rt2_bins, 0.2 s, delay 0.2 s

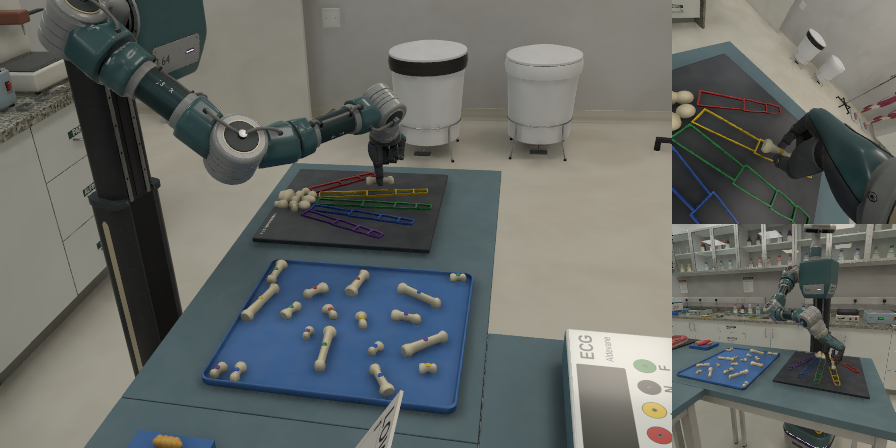R 412 264 58, -1 0 -100, -39 92 0, 1, tips 15 35 124, 16 57 125, 6 44 63, -10 42 56, -22 42 51. Base. Camera 1037 -985 687, -45 76 -47, 87 48 -6

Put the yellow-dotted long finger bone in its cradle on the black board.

0 129 128 126 128 128 128 255 128 128 128 128 128 128 128 128 128 128 128 128 128 128 128 128 128 128
